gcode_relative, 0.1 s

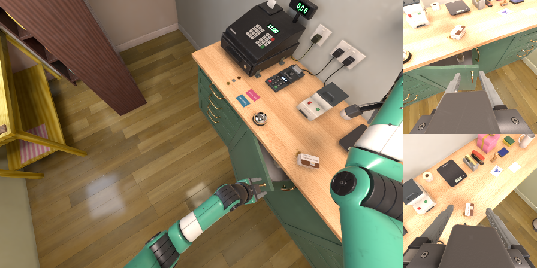R 456 -513 1264, -9 -51 -86, -99 17 0, 80. L 290 -245 1029, 20 -70 -69, -95 -30 2, 45. Base. Camera 256 4 1675, 36 3 -93, 8 -100 0

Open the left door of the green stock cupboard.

T1 G91 G1 X0.0 Y0.0 Z-9.4
T2 G91 G1 X0.0 Y0.0 Z-9.4
